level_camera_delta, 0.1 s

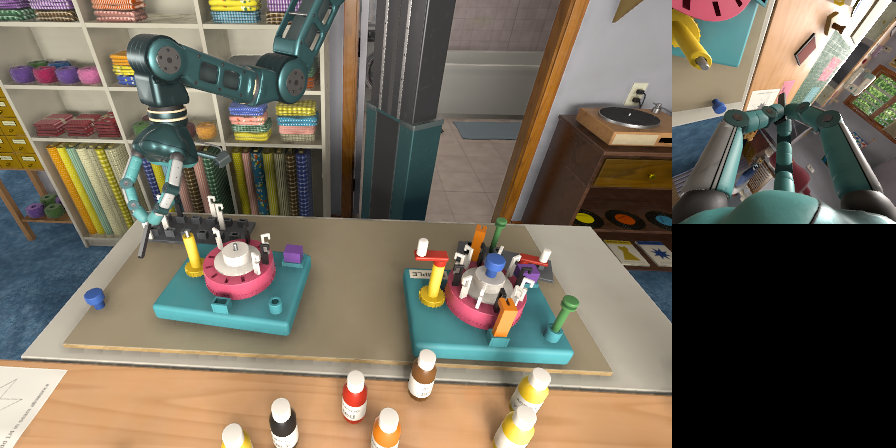R -295 336 477, -13 68 -72, -12 -74 -67, 1, tips 0 -9 151, 8 4 152, -8 5 152. Base. Camera 559, 0 59 80, 100 0 0

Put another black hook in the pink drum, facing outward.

R538504484507457515499t500507497i491494494m510494494 B500500500
